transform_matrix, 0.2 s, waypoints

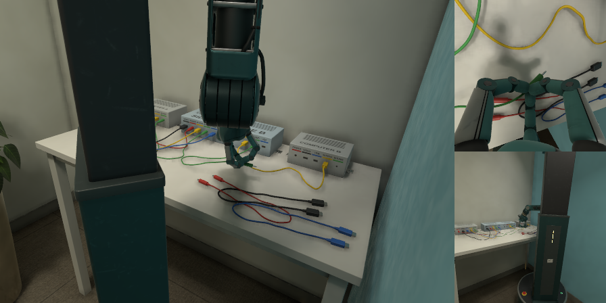R 239 219 54, 32 -14 -94, 6 -98 17, 1, tips 0 -10 137, 5 3 134, -9 5 137. Base. Camera -135 -453 454, 39 82 -43, 91 -40 5
matrix: 0.947 0.058 0.317 0.239 0.108 -0.984 -0.142 0.219 0.303 0.168 -0.938 0.054; gripper: 0.001; thumb: 0.000 -0.010 0.137; index: 0.005 0.003 0.134; middle: -0.009 0.005 0.137
base: 0.000 0.000 0.000

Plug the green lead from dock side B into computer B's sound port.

matrix: 0.882 0.270 0.386 0.305 0.320 -0.945 -0.072 0.177 0.346 0.187 -0.920 0.073; gripper: 0.000; thumb: 0.000 -0.002 0.131; index: -0.002 -0.001 0.128; middle: 0.002 -0.001 0.128
